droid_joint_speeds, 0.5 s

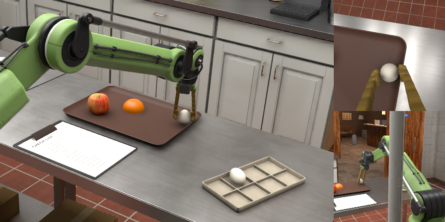R joints 6 64 109 9 73 -30, 1101 -69 45, 29 12 -95, 39 -92 0, 41. Torso joints 312. Camera -419 -840 867, 79 44 -43, 51 -86 7

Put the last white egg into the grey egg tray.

[0.00, -0.06, -0.10, 0.00, 0.00, 0.00, 0.62, 0.000]
